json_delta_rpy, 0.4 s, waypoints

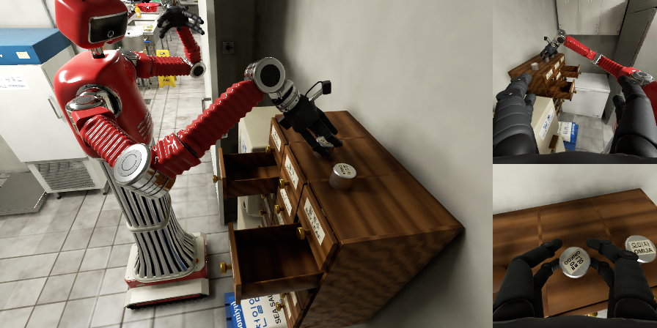R 667 -487 1505, 74 -16 -65, -22 -98 0, 36, tips 18 -26 147, 18 25 147, -18 30 148, -18 -30 148. L 298 64 1653, 19 -97 -18, -98 -18 -4, 126, tips 18 74 147, 18 -74 147, -18 -74 147, -18 74 147. Camera 365 -950 1848, 14 75 -64, 99 -16 3

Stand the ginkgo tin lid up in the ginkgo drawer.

{"right": {"position": {"x": -21.8, "y": -8.5, "z": 27.7}, "rotation": {"roll": 0.0, "pitch": 0.1, "yaw": 0.5}, "grip": 0.31, "thumb": {"thumb_x": 0.0, "thumb_y": -1.7, "thumb_z": -0.2}, "index": {"index_x": 0.0, "index_y": 2.3, "index_z": -0.1}, "middle": {"middle_x": 0.0, "middle_y": -4.8, "middle_z": -2.1}, "ring": {"ring_x": 0.0, "ring_y": 4.0, "ring_z": -1.2}}, "left": {"position": {"x": 0.5, "y": 0.0, "z": -0.1}}}
